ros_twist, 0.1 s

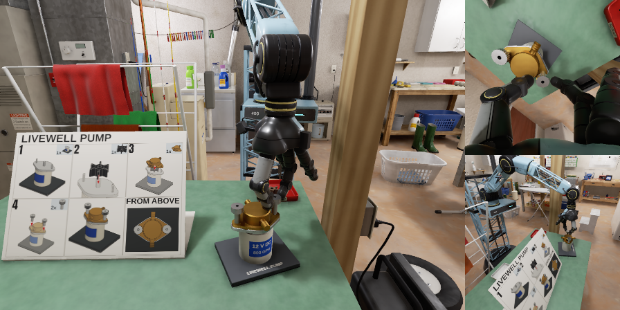R 903 68 1035, 1 0 -100, -86 51 -1, 32, tips 0 -29 175, 30 119 162, 0 26 178, -30 123 159. Base. Camera 1400 73 1316, -92 -18 -36, -19 98 -1

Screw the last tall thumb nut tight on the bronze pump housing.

twist: {linear: {x: 0.000, y: 0.000, z: 0.000}, angular: {x: 0.00, y: -0.04, z: 1.47}}
gripper: {position: 0.023}
thumb: {thumb_x: 0.000, thumb_y: 0.000, thumb_z: 0.000}
index: {index_x: 0.000, index_y: 0.000, index_z: 0.000}
middle: {middle_x: 0.000, middle_y: 0.000, middle_z: 0.000}
ring: {ring_x: 0.000, ring_y: 0.000, ring_z: 0.000}
cmd_vel: {linear: {x: 0.000, y: 0.000}, angular: {z: 0.00}}
